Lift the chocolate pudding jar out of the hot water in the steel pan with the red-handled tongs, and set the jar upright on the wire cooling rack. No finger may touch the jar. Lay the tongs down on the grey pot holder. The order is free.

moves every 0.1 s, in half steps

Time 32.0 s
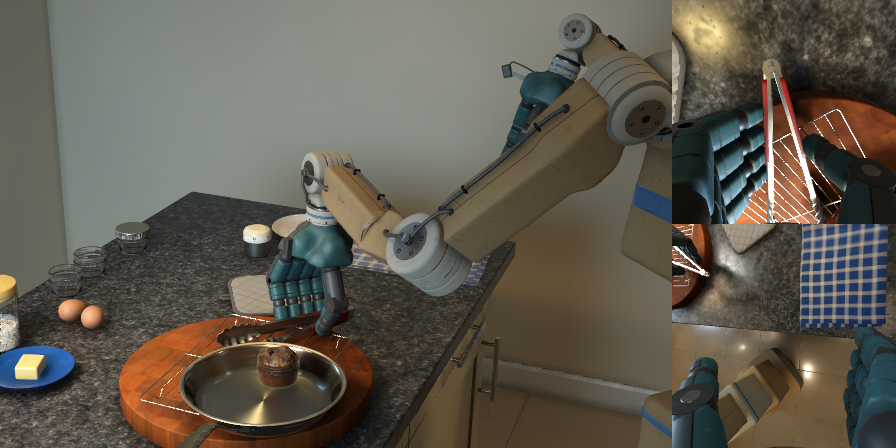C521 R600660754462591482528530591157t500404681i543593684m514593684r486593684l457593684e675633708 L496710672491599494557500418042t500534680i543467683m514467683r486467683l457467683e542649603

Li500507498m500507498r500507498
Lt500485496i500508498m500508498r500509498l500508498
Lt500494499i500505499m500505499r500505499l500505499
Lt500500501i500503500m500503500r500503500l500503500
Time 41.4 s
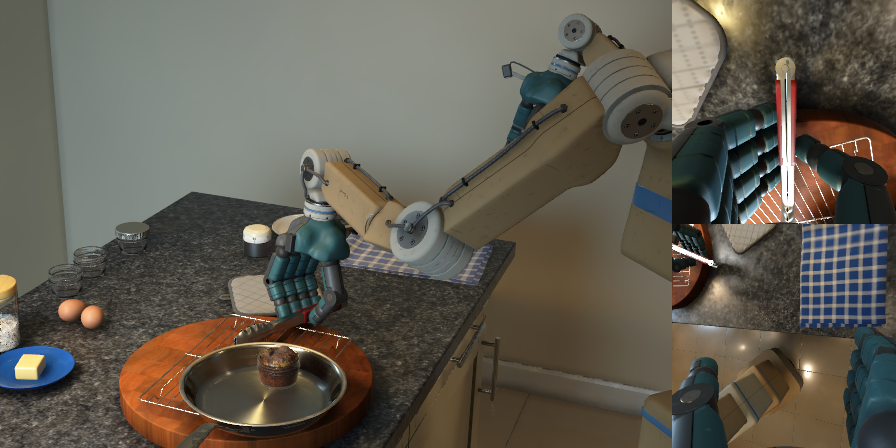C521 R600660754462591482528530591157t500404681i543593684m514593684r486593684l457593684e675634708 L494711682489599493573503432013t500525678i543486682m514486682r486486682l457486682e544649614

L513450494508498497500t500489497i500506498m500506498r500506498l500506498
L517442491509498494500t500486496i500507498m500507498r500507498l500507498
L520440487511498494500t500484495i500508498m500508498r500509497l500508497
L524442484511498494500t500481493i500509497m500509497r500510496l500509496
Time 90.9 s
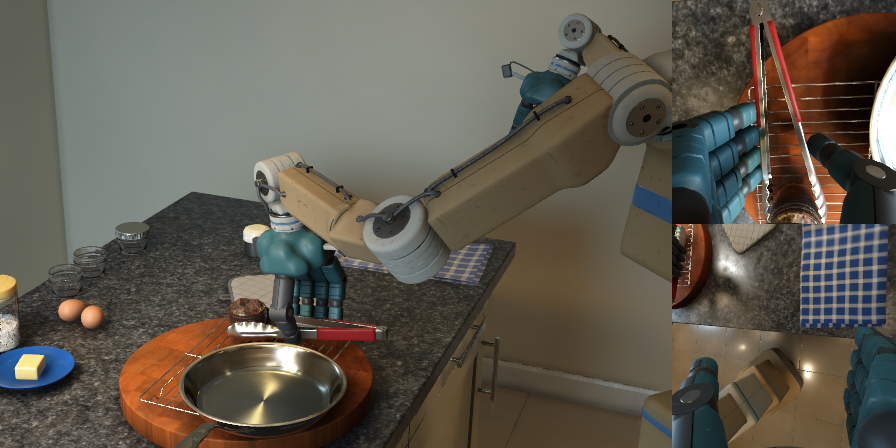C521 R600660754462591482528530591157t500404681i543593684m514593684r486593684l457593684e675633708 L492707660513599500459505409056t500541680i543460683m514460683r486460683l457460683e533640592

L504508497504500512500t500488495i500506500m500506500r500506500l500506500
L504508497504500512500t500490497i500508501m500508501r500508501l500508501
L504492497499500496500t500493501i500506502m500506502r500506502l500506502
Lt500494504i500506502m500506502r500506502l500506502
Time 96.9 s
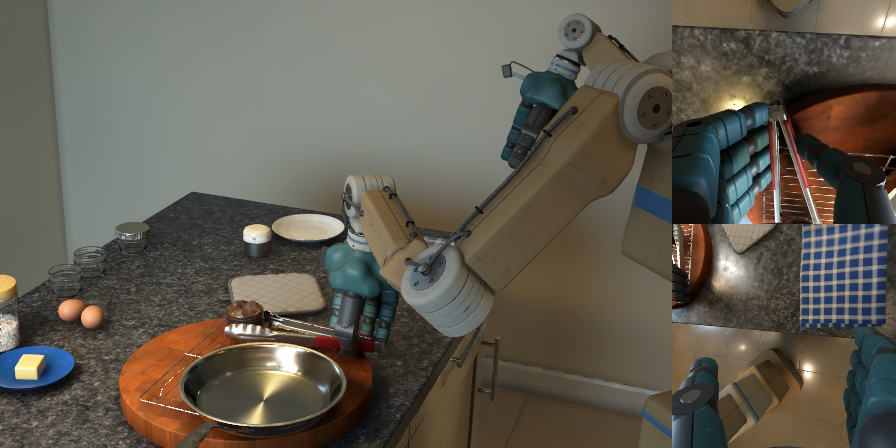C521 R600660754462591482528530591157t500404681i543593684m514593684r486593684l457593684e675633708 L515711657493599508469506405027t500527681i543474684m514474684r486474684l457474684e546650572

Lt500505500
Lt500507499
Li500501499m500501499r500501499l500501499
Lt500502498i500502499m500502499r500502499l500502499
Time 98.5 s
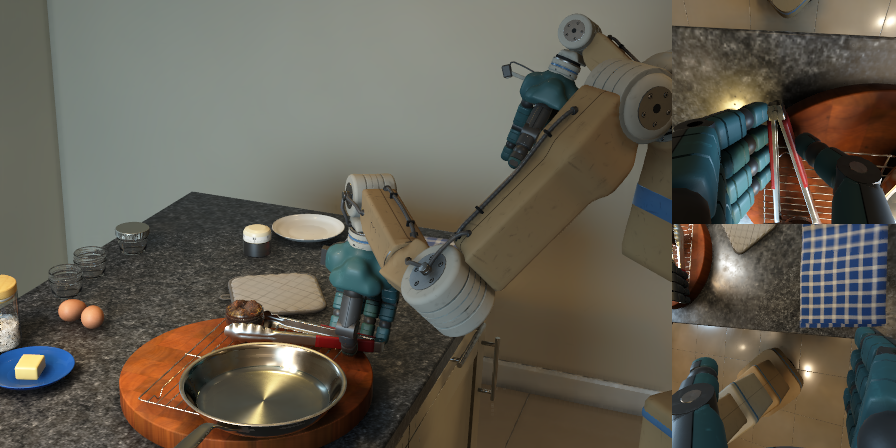C521 R600660754462591482528530591157t500404681i543593684m514593684r486593684l457593684e675633708 L515711657493599508469505405028t500526683i543473685m514473685r486473685l457473685e546650572

L513498496
L517498495
L519498495
L519498495
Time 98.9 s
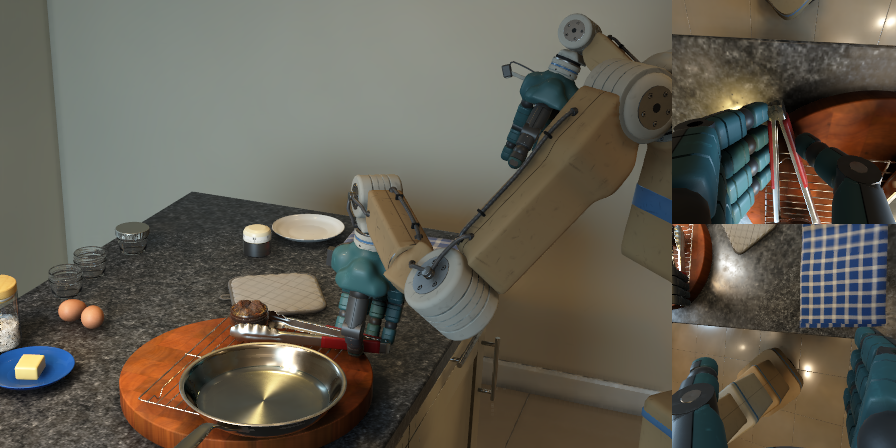C521 R600660754462591482528530591157t500404681i543593684m514593684r486593684l457593684e675633708 L518711656493599508469506405028t500526682i543473685m514473685r486473685l457473685e547651571

L515498495
L510496498
L506496499
hold
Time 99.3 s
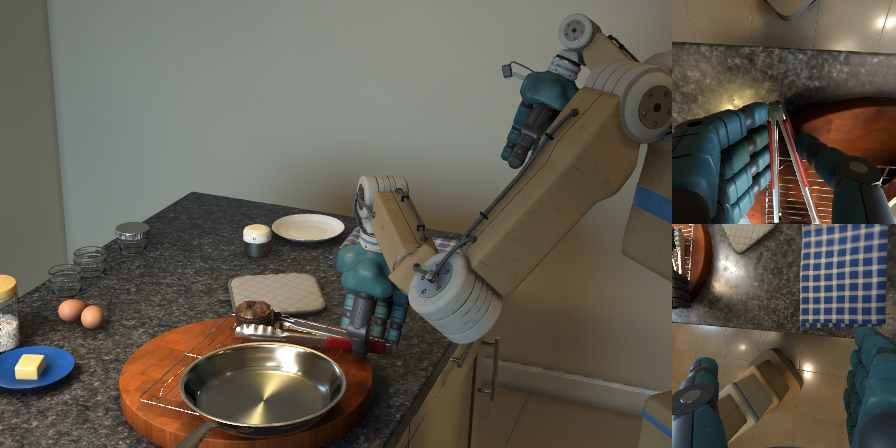C521 R600660754462591482528530591157t500404681i543593684m514593684r486593684l457593684e675633708 L520711656493599508469506405028t500526682i543473685m514473685r486473685l457473685e548652571

hold
Lt500514499i500499498m500499498r500499498l500499498
Li500496498m500496498r500496498l500496498
Lt500512498i500494498m500494498r500494498l500494498
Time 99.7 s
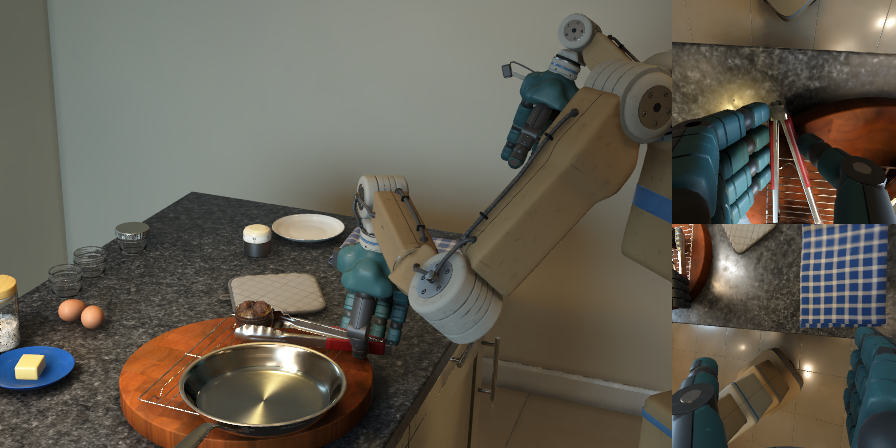C521 R600660754462591482528530591157t500404681i543593684m514593684r486593684l457593684e675633708 L520711656493599508469506405035t500533682i543472684m514472684r486472684l457472684e548652571

Lt500508499i500497499m500497499r500497499l500497499
Lt500499499i500501500m500501500r500501500l500501500
Lt500495500i500503501m500503501r500503501l500503501
Lt500493500i500503501m500503501r500503501l500503501
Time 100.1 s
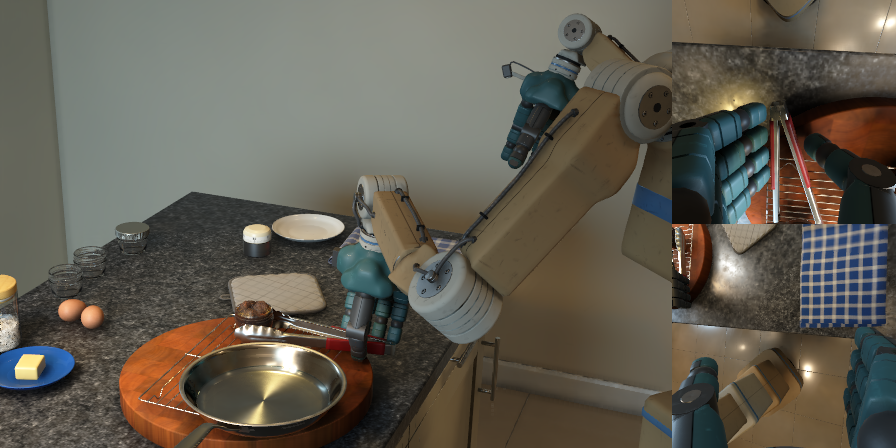C521 R600660754462591482528530591157t500404681i543593684m514593684r486593684l457593684e675633708 L520711656493599508469506405042t500537681i543470683m514470683r486470683l457470683e548652571

hold
Lt500496499
Li500501500m500501500r500501500l500501500
hold
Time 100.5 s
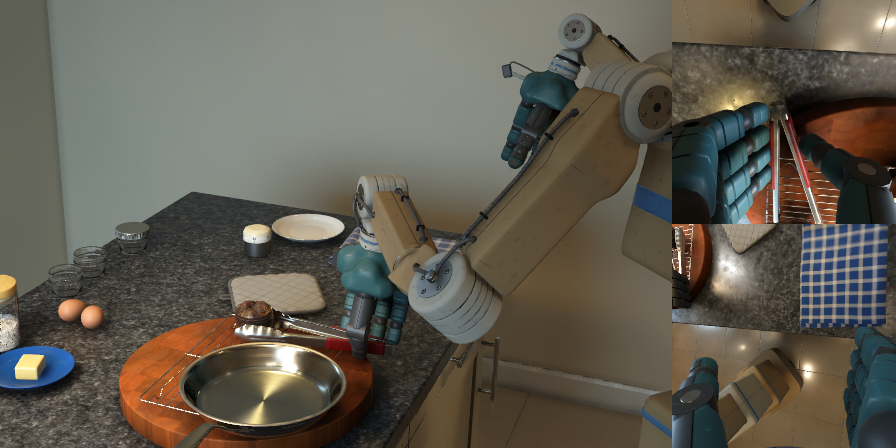C521 R600660754462591482528530591157t500404681i543593684m514593684r486593684l457593684e675633708 L520711656493599508469506405035t500532681i543472684m514472684r486472684l457472684e548652571

hold
L502496498500502500500t500495500i500505500m500505500r500505500l500505500
L502498498500504500500
L502498498500504500500t500495500i500505500m500505500r500505500l500501500
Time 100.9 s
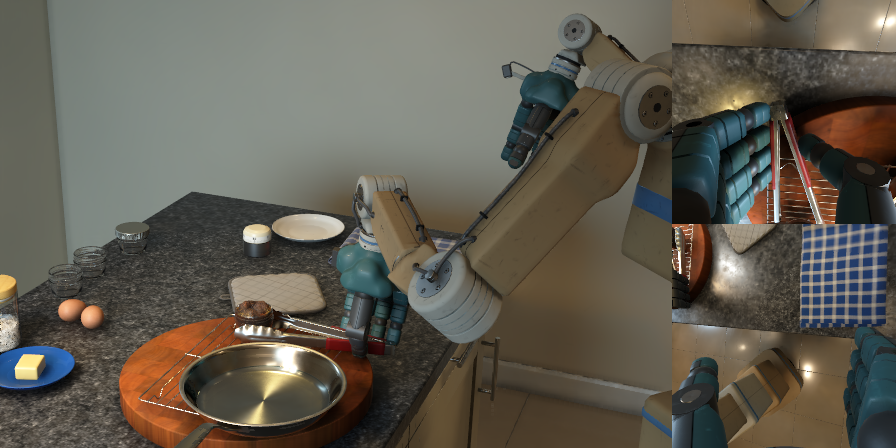C521 R600660754462591482528530591157t500404681i543593684m514593684r486593684l457593684e675633708 L520711656493599508467506406030t500530681i543475684m514475684r486475684l457475684e548652571

L502498498500504500500t500499500i500501500m500501500r500501500l500501500
Lt500498499
hold
Lt500497499
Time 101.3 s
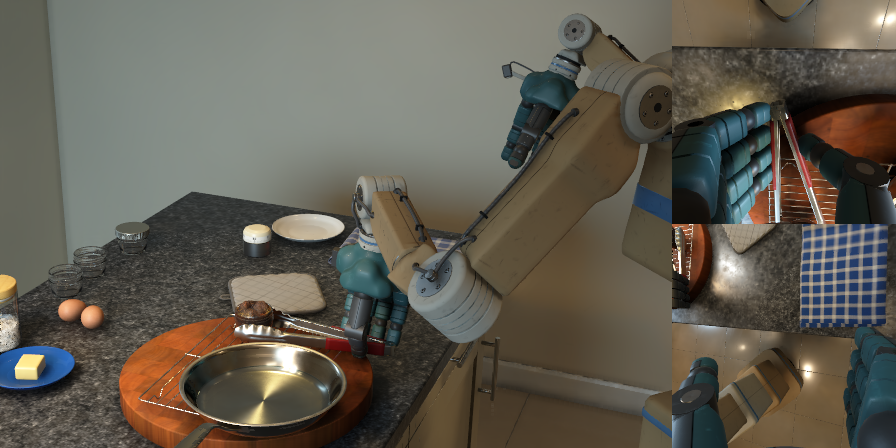C521 R600660754462591482528530591157t500404681i543593684m514593684r486593684l457593684e675633708 L519711656493599508466506406030t500530681i543475684m514475684r486475684l457475684e548651571

hold
L502496498
hold
hold
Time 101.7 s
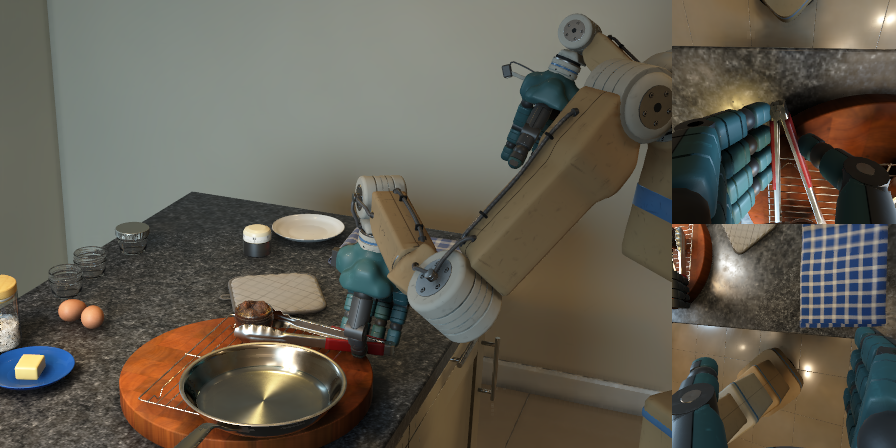C521 R600660754462591482528530591157t500404681i543593684m514593684r486593684l457593684e675633708 L519711656493599508466506406030t500530681i543475684m514475684r486475684l457475684e548651571

hold
L506496497
L510496496
L515498493
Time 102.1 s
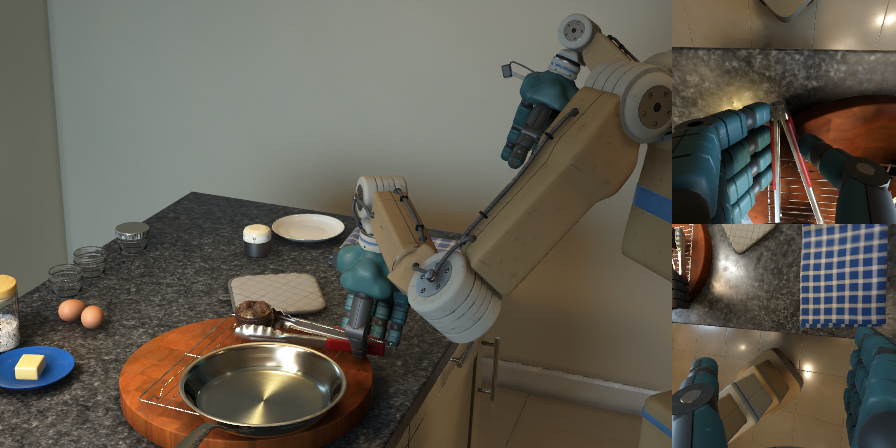C521 R600660754462591482528530591157t500404681i543593684m514593684r486593684l457593684e675633708 L520711656493599508466506406030t500530681i543475684m514475684r486475684l457475684e548651570

L521498492500500502500
L529498491
L533498492
L537498492500500502500
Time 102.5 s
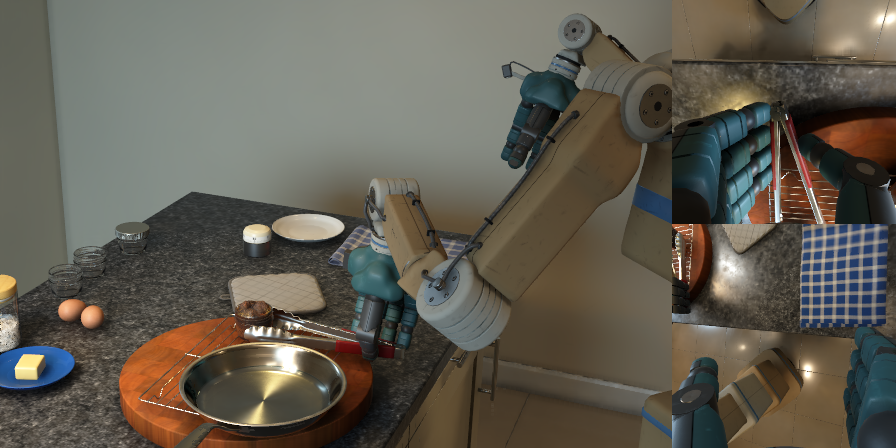C521 R600660754462591482528530591157t500404681i543593684m514593684r486593684l457593684e675633708 L524712654492599509466505406030t500530681i543475684m514475684r486475684l457475684e551654568

L537498492
L537500492500500502500
L533500492
L527498493
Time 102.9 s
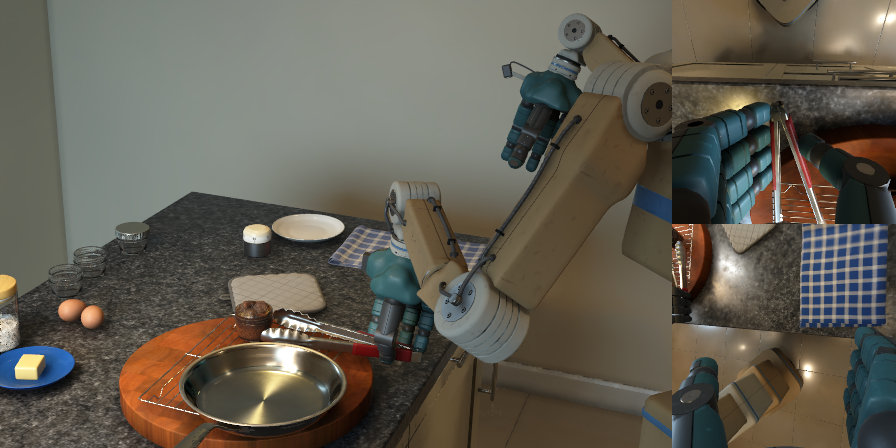C521 R600660754462591482528530591157t500404681i543593684m514593684r486593684l457593684e675633708 L532712653491599509466505406030t500530681i543475684m514475684r486475684l457475684e557658567

L521498494
L515498495
L510498496500500502500
hold
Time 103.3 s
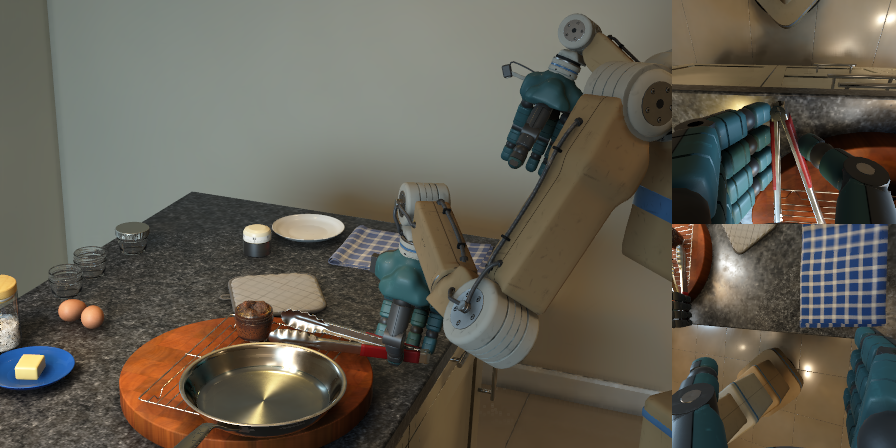C521 R600660754462591482528530591157t500404681i543593684m514593684r486593684l457593684e675633708 L535712652491599509466505406030t500530681i543475684m514475684r486475684l457475684e560659566

hold
hold
L506496499500498500500t500492498i500504499m500504499r500504499l500504499
L508496499500496500500t500483495i500507498m500507498r500507498l500507498
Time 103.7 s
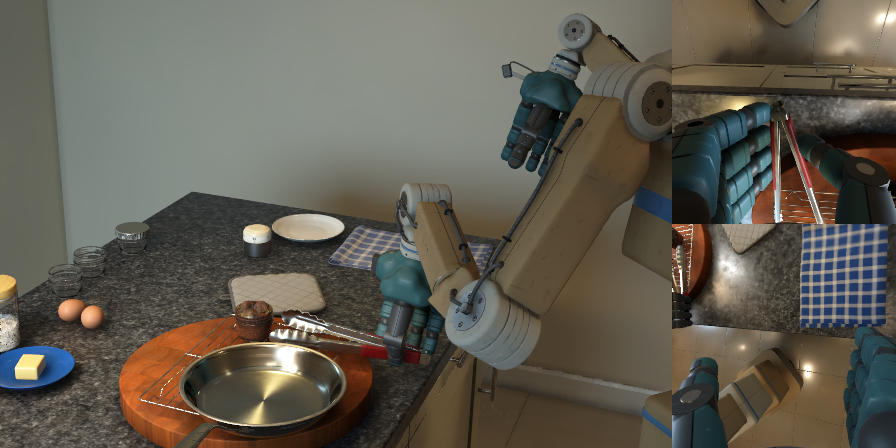C521 R600660754462591482528530591157t500404681i543593684m514593684r486593684l457593684e675633708 L535713652490599509466505406030t500530680i543475684m514475684r486475684l457475684e561660566

L508496499500494500500t500475490i500511496m500511496r500511496l500511496
L506496497500494500500t500476490i500511496m500511496r500511496l500511496
Lt500479491i500511496m500511496r500511496l500511496
L502496498500498500500t500485494i500510497m500510497r500510497l500510497
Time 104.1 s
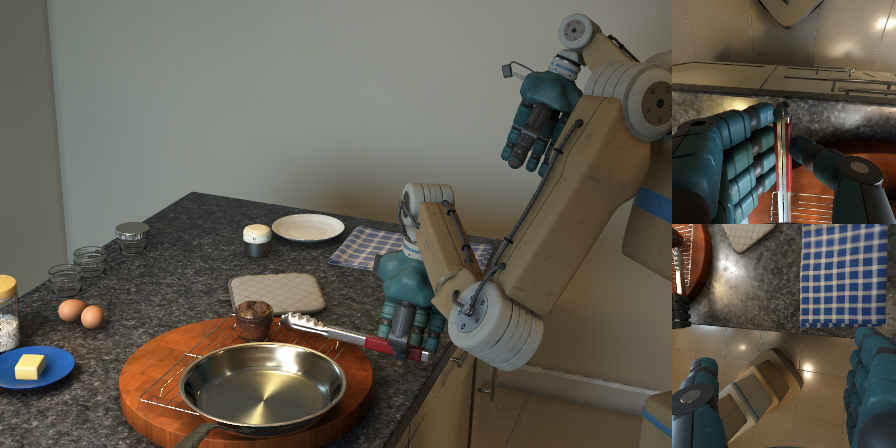C521 R600660754462591482528530591157t500404681i543593684m514593684r486593684l457593684e675633708 L536713652490599508469505405012t500518676i543480682m514480682r486480682l457480682e561660566

Lt500488496i500509498m500509498r500509498l500509498
Lt500493499i500506499m500506499r500506499l500506499
hold
hold
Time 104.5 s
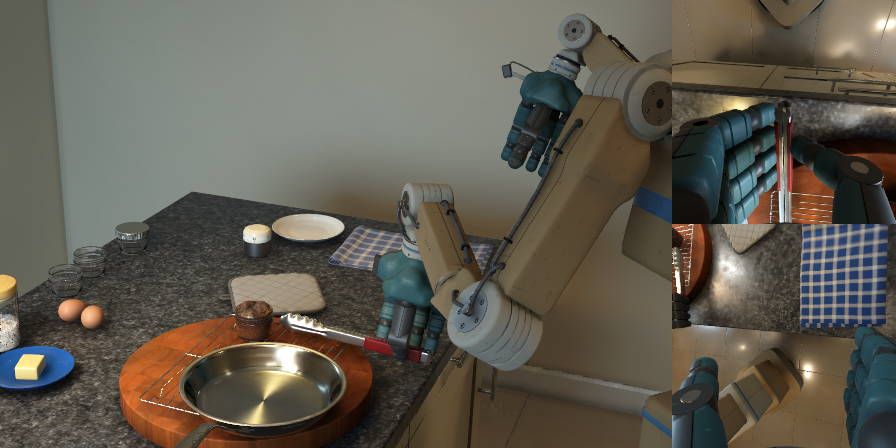C521 R600660754462591482528530591157t500404681i543593684m514593684r486593684l457593684e675633708 L536713652490599508470505405013t500520678i543482683m514482683r486482683l457482683e561660567

L504496499t500489496i500506498m500506498r500506498l500506498
hold
hold
hold
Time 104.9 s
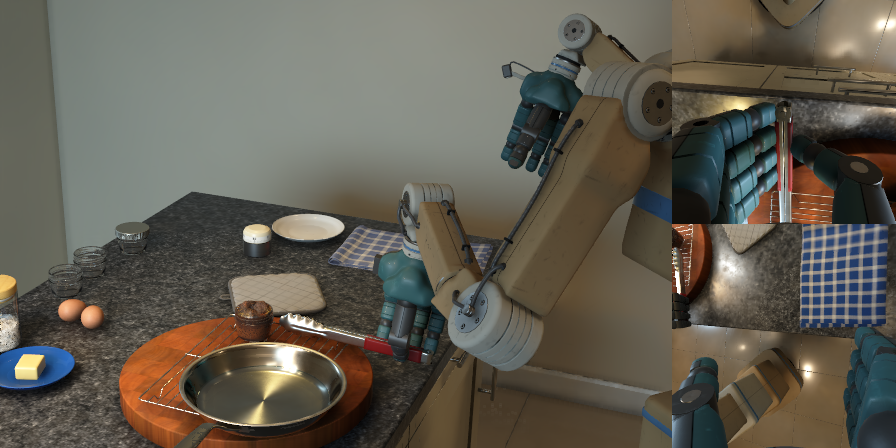C521 R600660754462591482528530591157t500404681i543593684m514593684r486593684l457593684e675633708 L536713652490599508470505405013t500520678i543482682m514482682r486482682l457482682e561660567

hold
L502494498
L502492498
L502490500
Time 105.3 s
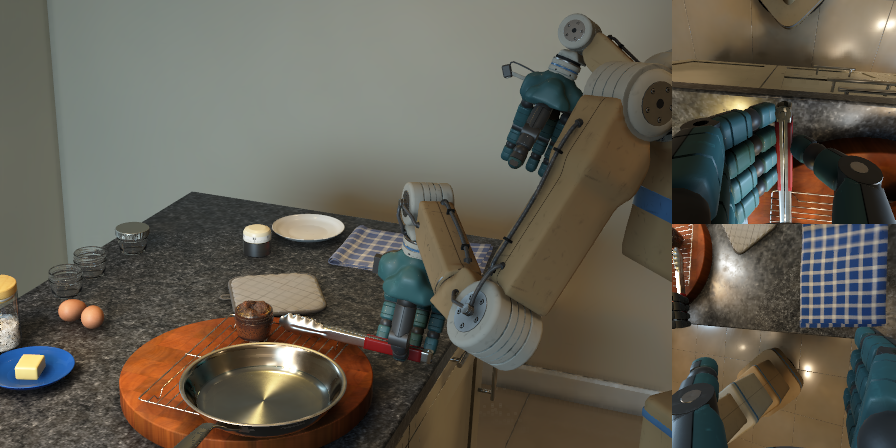C521 R600660754462591482528530591157t500404681i543593684m514593684r486593684l457593684e675633708 L536712652490599508470505405013t500520678i543482682m514482682r486482682l457482682e561660566

L504490499
L504488499
L504490497
L502492498
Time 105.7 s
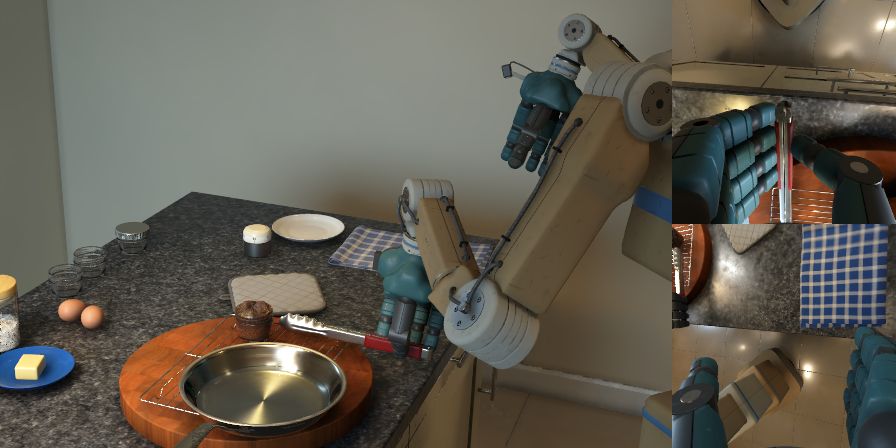C521 R600660754462591482528530591157t500404681i543593684m514593684r486593684l457593684e675633708 L536711652491599508470505405013t500520678i543482682m514482682r486482682l457482682e560659567

L502494498
hold
hold
L504498499
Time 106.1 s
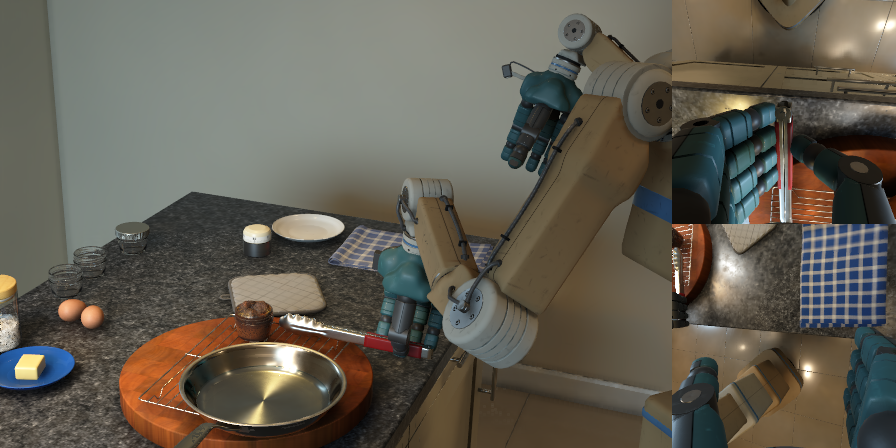C521 R600660754462591482528530591157t500404681i543593684m514593684r486593684l457593684e675633708 L536711652491599508470505405013t500520678i543482682m514482682r486482682l457482682e560659566

L502502500500500498500
L502504500
L502504498500500498500
L504504497500500498500
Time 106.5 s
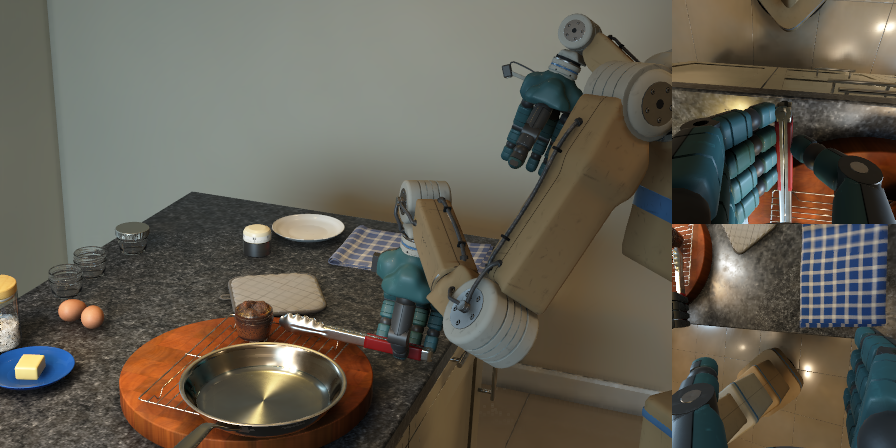C521 R600660754462591482528530591157t500404681i543593684m514593684r486593684l457593684e675633708 L536712652492599508470505405013t500520678i543482682m514482682r486482682l457482682e560659567

L502502498499500496500t500489497i500506498m500507498r500506498l500506498
hold
hold
Li500506498r500506498l500506498
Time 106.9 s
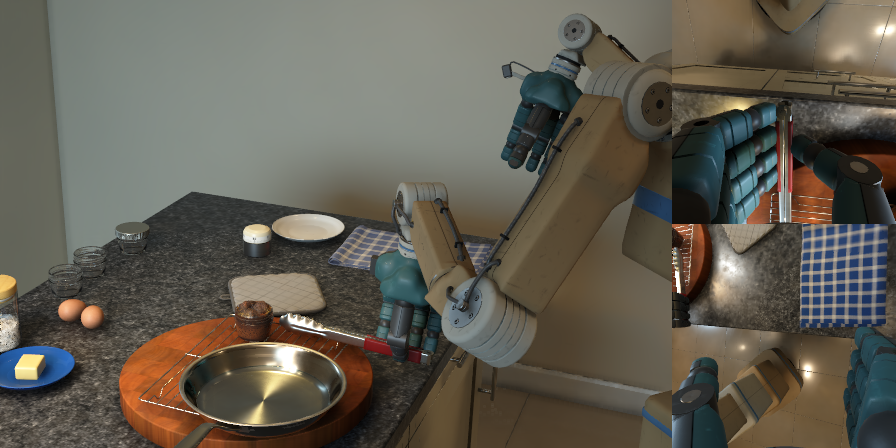C521 R600660754462591482528530591157t500404681i543593684m514593684r486593684l457593684e675633708 L536713652494599508470506405013t500521679i543482682m514482682r486482682l457482682e559659567

hold
hold
L502496498508500499500
L504496497515500495500
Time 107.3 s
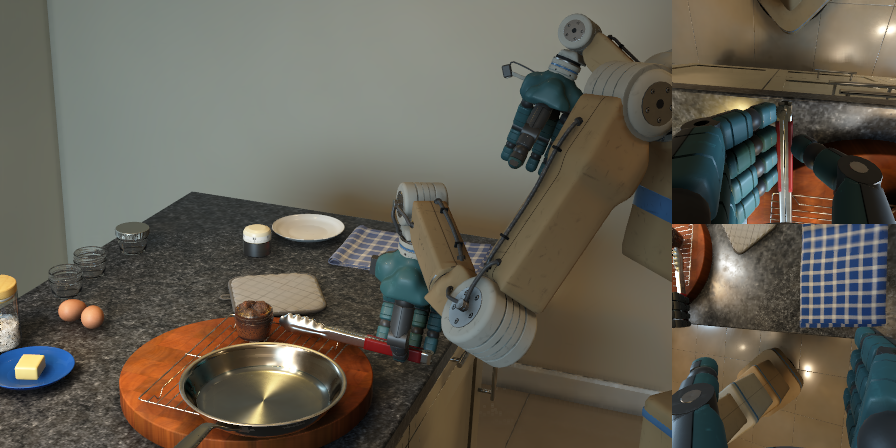C521 R600660754462591482528530591157t500404681i543593684m514593684r486593684l457593684e675633708 L536713652494599510470508405013t500521679i543482682m514482682r486482682l457482682e559658565

L503496495525502492500t500487495i500507498m500507498r500507498l500507498
L503496495531502489500t500488496i500506498m500506498r500506498l500506498
L504496497535500488500t500485495i500507498m500507498r500507498l500507498
L504496499537500488500t500483493i500508497m500508497r500508497l500508497
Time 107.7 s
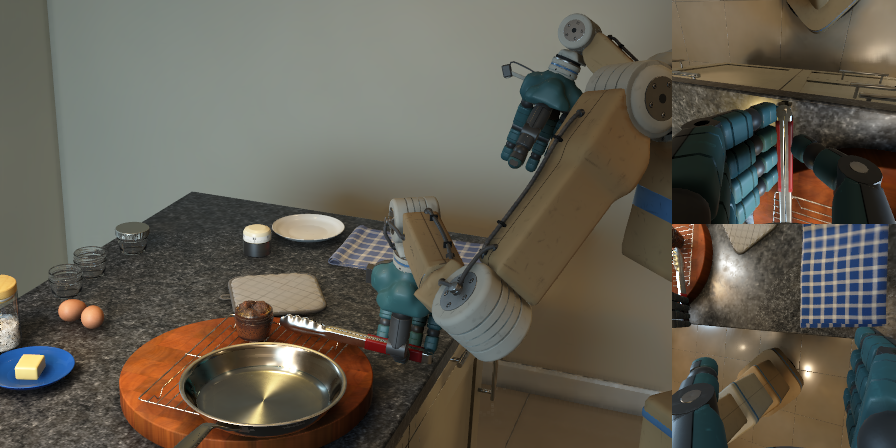C521 R600660754462591482528530591157t500404681i543593684m514593684r486593684l457593684e675633708 L536713652500595530471529409013t500521679i543483683m514483683r486483683l457483683e554647551

L504498499537500490500t500481493i500509497m500509497r500509497l500509497
L504498499537500490500t500481492
L504498499537500490500i500510496m500510496r500510496l500510496
L502496498537500490500
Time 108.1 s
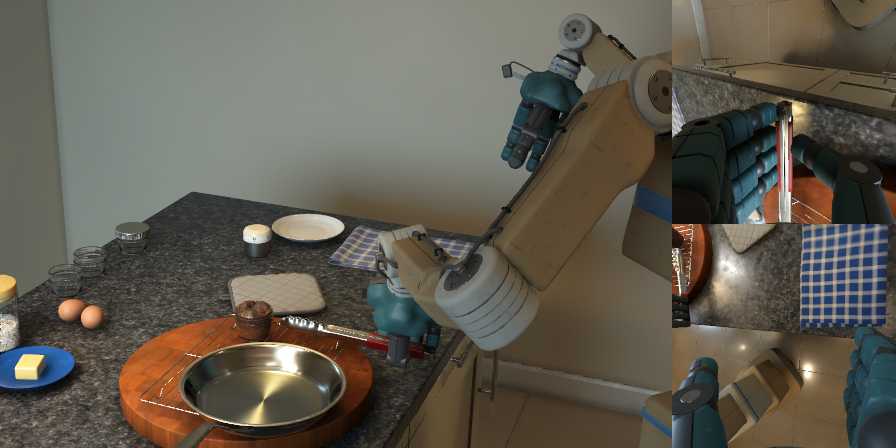C521 R600660754462591482528530591157t500404681i543593684m514593684r486593684l457593684e675633708 L537713653507584554474554420012t500520679i543483683m514483683r486483683l457483683e554637539

L500496498533500492500
L500496498528500495500
L502492498522500496500
L504488497516500497500
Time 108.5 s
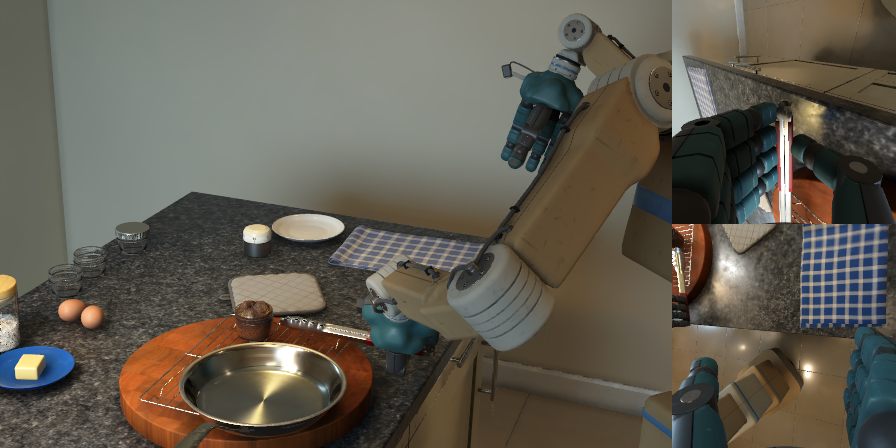C521 R600660754462591482528530591157t500404681i543593684m514593684r486593684l457593684e675633708 L536712653511571570477570433012t500520679i543483682m514483682r486483682l457483682e557634534

L502486498508500499500
L502486500
L504486499
L504490499
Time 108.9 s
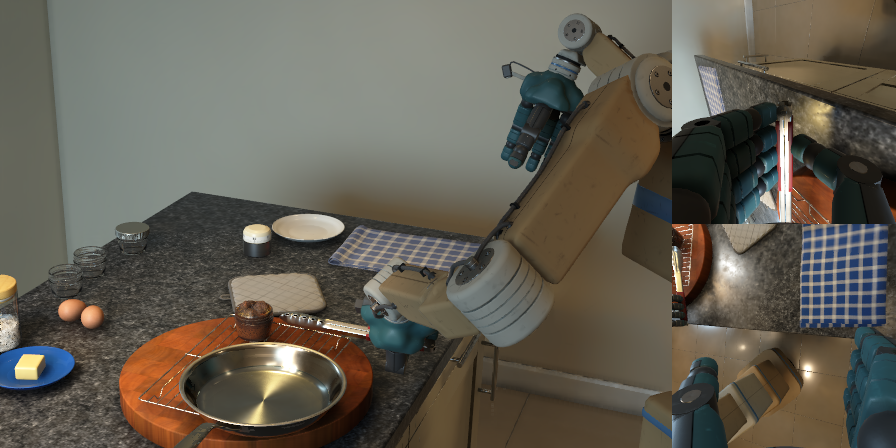C521 R600660754462591482528530591157t500404681i543593684m514593684r486593684l457593684e675633708 L536710653512568572478573435012t500520679i543483682m514483682r486483682l457483682e556632533

L504492497502500502500
hold
L504496497500500502500
hold
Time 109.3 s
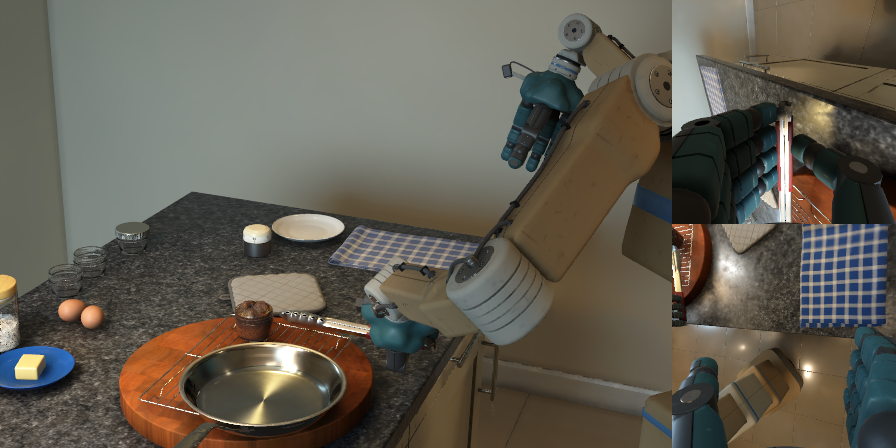C521 R600660754462591482528530591157t500404681i543593684m514593684r486593684l457593684e675633708 L536710652511568573478573435012t500520679i543483682m514483682r486483682l457483682e556632533

hold
L500486512498504502500
L497476529496510503500
L482478550496514501500
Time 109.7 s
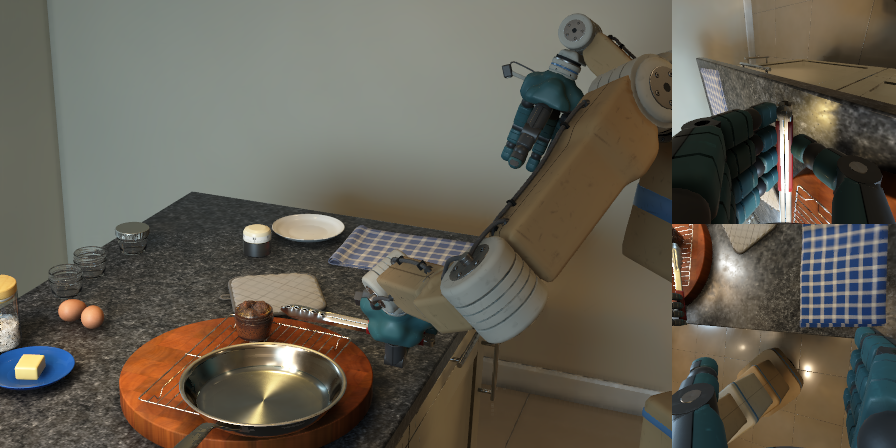C521 R600660754462591482528530591157t500404681i543593684m514593684r486593684l457593684e675633708 L536708654513568572476572435012t500520679i543483682m514483682r486483682l457483682e554632535

L466490564494516501500
L456496576494516501500
L454498579494516503500
R506496497 L454498577496514503500
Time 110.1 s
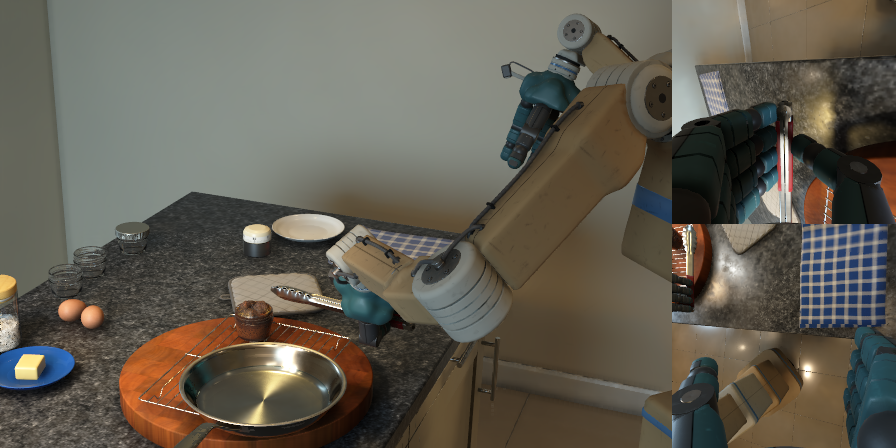C521 R600660754462591482528530591157t500404681i543593684m514593684r486593684l457593684e675633708 L528708669521571567469570435012t500520679i543483682m514483682r486483682l457483682e547642553

L454498577496514503500
L453500573494514503500
L452500575494514503500
L450500577495514505500
